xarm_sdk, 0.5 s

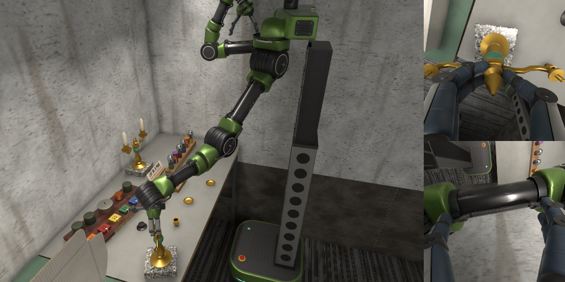R 269 -208 1615, 0 0 -100, 100 0 0, 126, tips 0 -75 146, 12 74 147, -12 74 147. L 416 684 1014, 0 1 -100, 38 -93 -1, 19, tips 0 19 145, 12 -17 145, -12 -17 146. Base. Camera -21 1383 1854, 25 -83 -49, -96 -28 -1
right.set_servo_cartesian([268.9, -208.4, 1614.6, -179.9, 0.0, 90.0])
right.set_gripper_position(850)
right.move_thumb(0.0, -74.8, 145.6)
right.move_index(11.5, 73.6, 146.7)
right.move_middle(-11.5, 73.6, 146.7)
left.set_servo_cartesian([415.5, 684.3, 1014.0, -179.3, -0.4, 22.0])
left.set_gripper_position(128)
left.move_thumb(0.0, 19.5, 144.9)
left.move_index(11.5, -16.6, 145.5)
left.move_middle(-11.5, -16.7, 145.6)
base.move(0.0, 0.0, 0.0)

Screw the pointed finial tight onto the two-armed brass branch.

right.set_servo_cartesian([269.2, -206.5, 1614.9, -179.9, 0.0, 90.0])
left.set_servo_cartesian([415.8, 685.3, 1012.5, -180.1, -0.2, 59.2])
left.set_gripper_position(161)
left.move_thumb(0.0, 21.5, 144.9)
left.move_index(11.5, -19.6, 145.5)
left.move_middle(-11.5, -19.7, 145.6)
